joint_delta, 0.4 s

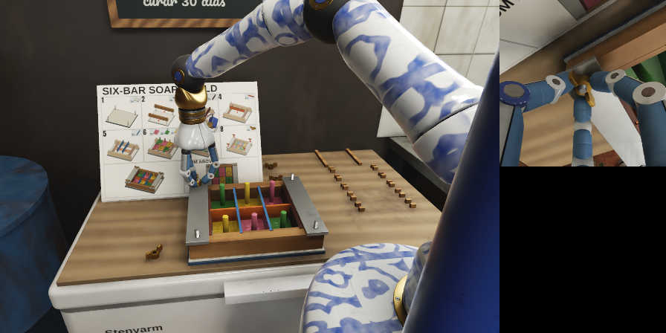R joints -18 54 33 73 -30 62 -156, 521 339 941, 0 0 -100, -87 -50 0, 17, tips 0 -17 147, 14 8 147, -15 8 146. Torso joints 586. Base. Camera -184 301 1336, 88 -11 -46, -12 -99 1

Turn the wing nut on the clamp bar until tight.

R439475386498606477922483t500514493i482490490m517491491 T499 B500500500
